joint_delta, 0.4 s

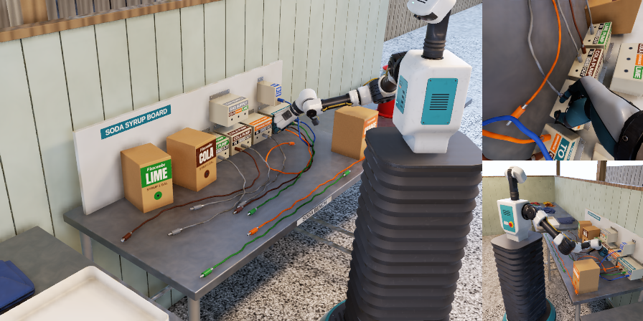R joints -13 57 87 37 -35 -39, 402 -625 88, 17 -65 -74, 84 49 -23, 10, tips 15 29 125, 15 64 126, 6 44 74, -10 40 66, -21 39 59. Torso joints 432. Base. Camera 631 1645 1053, -2 -90 -44, -100 2 1

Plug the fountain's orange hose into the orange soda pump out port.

R507465530328432773501t500500500i500501500m500500500r500500500l500500500
